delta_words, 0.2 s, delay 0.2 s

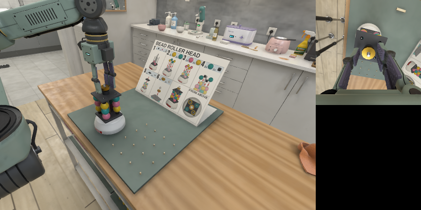R -175 270 498, 0 100 0, 51 0 86, 42. Base. Camera 470, 3 57 82, 100 -6 0

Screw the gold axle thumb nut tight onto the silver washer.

R right 0 cw 1 close 22 B500500500
